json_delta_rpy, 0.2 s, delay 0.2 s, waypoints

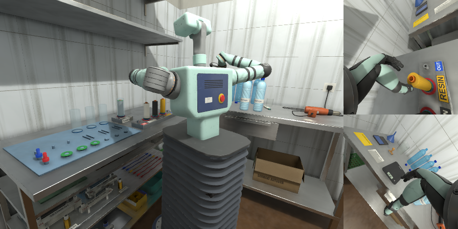R 269 -506 313, 0 0 -100, 50 -87 1, 81, tips 13 -10 103, 18 89 104, 3 90 105. L 553 -153 200, 0 -2 -100, -87 50 -1, 52, tips 13 -7 104, 20 -72 106, 6 -71 105. Base. Camera -540 632 393, 75 -61 -26, -62 -78 3

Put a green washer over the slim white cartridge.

{"right": {"position": {"x": 0.3, "y": 0.3, "z": 0.2}, "rotation": {"roll": 0.2, "pitch": 0.1, "yaw": 0.2}}, "left": {"position": {"x": -0.7, "y": 0.0, "z": -1.1}, "rotation": {"roll": -0.2, "pitch": -0.2, "yaw": 0.0}, "grip": 0.65, "thumb": {"thumb_x": 0.0, "thumb_y": 0.9, "thumb_z": -0.1}, "index": {"index_x": 0.0, "index_y": -0.2, "index_z": 0.0}, "middle": {"middle_x": 0.0, "middle_y": -0.2, "middle_z": 0.0}}, "base": {"forward": 0.1, "left": -0.4, "turn_left": 0.1}}
